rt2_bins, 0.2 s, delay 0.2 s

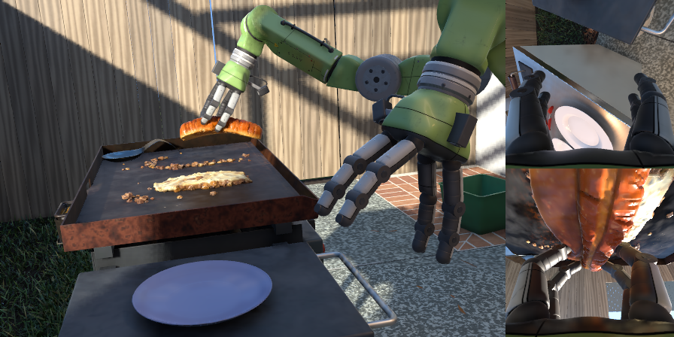R 618 -478 1011, 54 0 -84, 0 100 0, 43, tips 18 -30 147, 18 29 146, -18 25 147, -18 -22 145. L 509 315 999, 48 13 -87, -82 -27 -50, 126, tips 18 74 147, 18 -74 147, -18 -74 147, -18 74 147. Camera 726 837 1212, -15 -96 -24, -98 17 -8

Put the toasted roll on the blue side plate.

0 128 128 128 128 128 128 196 128 127 128 128 128 128 128 129 127 128 128 128 128 128 128 128 128 128 0 128 128 128 128 128 128 128 128 128 128 128 128
